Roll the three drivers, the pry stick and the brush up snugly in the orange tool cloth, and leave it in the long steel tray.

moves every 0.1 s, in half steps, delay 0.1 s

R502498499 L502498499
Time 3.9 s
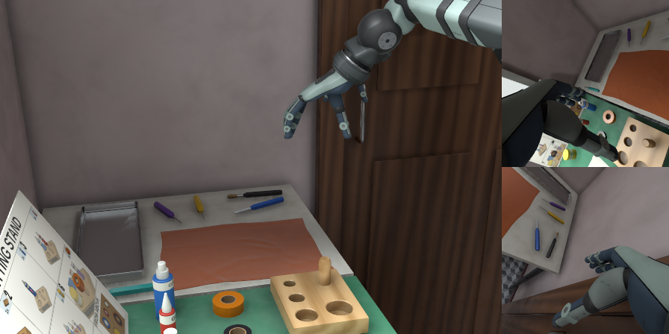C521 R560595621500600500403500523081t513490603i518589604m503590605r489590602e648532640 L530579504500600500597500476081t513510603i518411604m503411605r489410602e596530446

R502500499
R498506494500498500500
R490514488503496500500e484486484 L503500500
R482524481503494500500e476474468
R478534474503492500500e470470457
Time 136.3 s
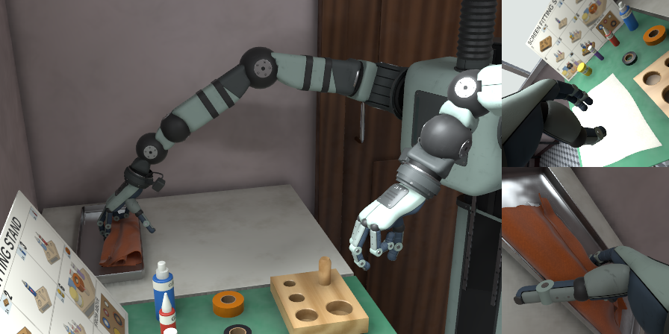C521 R430654558514599503403514480081t560483589i518588605m504588605r493527557e507565580 L546612451500600500594500535036t513485604i520436606m506436605r492466555e628542433

R490498498
R478494495
R476482494
R481466495
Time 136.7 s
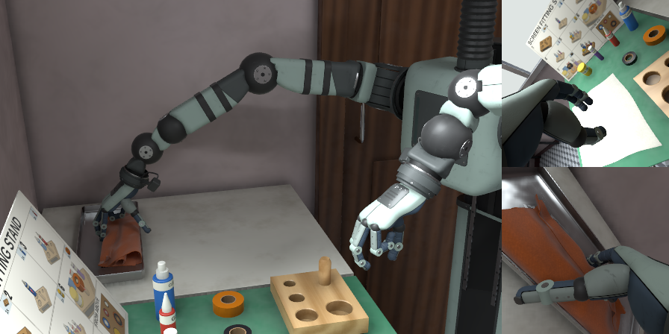C521 R426653557514599503403514480081t560483589i518587605m504588605r493527557e507569578 L546612451500600500594500535036t513485604i520436606m506436605r492466555e628542433

R490446498
R501428502
R517420504500500503500
R535424510498500504500
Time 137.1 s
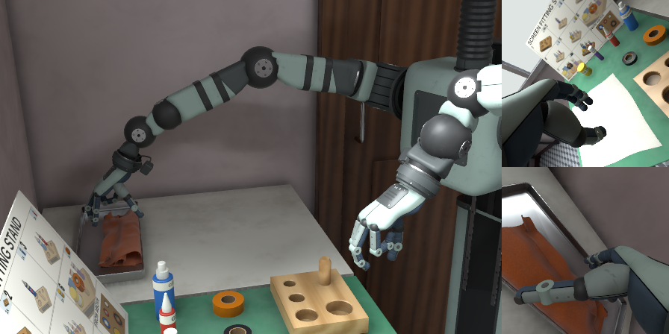C521 R426640557513599503403514480081t560483589i518587605m504588605r493527557e508560579 L546612451500600500594500535036t513485604i520436606m506436605r492466555e628542433

R560434515498500507500
R583442522498500510500
R600446523498500510500
R608444527498500510500
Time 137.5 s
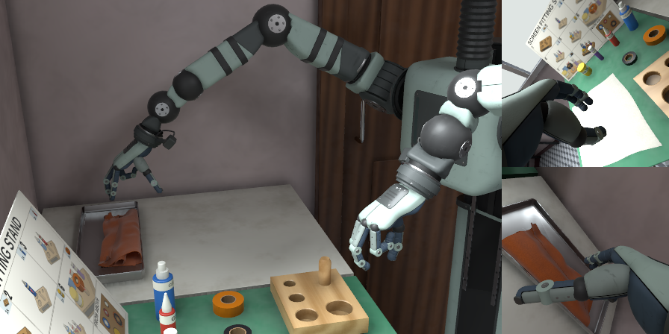C521 R440627561506600501402506480081t560483589i518587605m504588605r493527557e518538588 L546612451500600500594500535036t513485604i520436606m506436605r492466555e628542433

R600450523498500510500
R581460519498500507500
R550478513498500504500
R521490506
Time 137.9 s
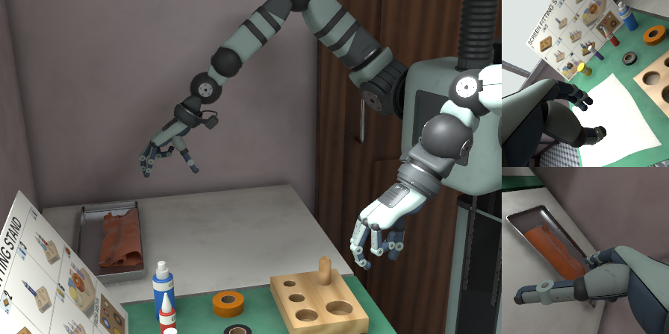C521 R456618565500600500402500480081t560483589i518587605m504588605r493527557e530525596 L546611451500600500594500535036t513485604i520436606m506436605r492466555e628542433

R506498501
hold
hold
hold
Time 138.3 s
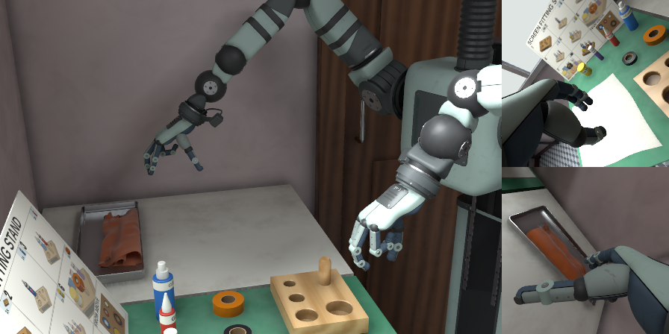C521 R457618565500600500402500480081t560483589i518587605m504588605r493527557e531525596 L546612451500600500594500535036t513485604i520436606m506436605r492466555e628542433

hold
hold
R501500502
hold
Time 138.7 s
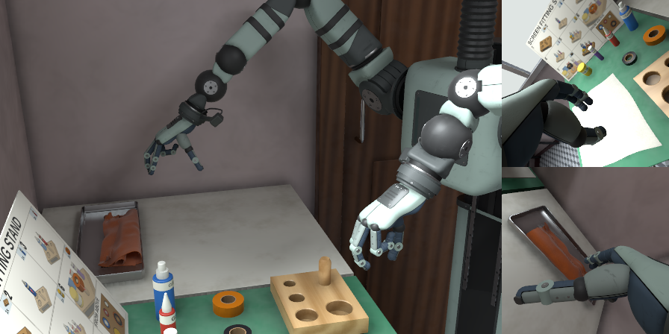C521 R457618565500600500402500480081t560483589i518587605m504588605r493527557e531525596 L546611451500600500594500535036t513485604i520436606m506436605r492466555e628542433

hold
hold
hold
hold
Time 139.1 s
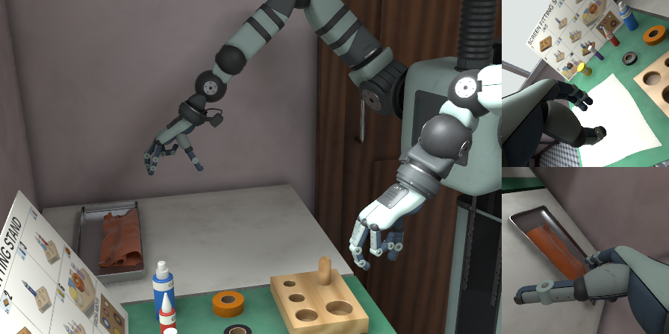C521 R457618565500600500402500480081t560483589i518587605m504588605r493527557e531525596 L546612451500600500594500535036t513485604i520436606m506436605r492466555e628542433

done
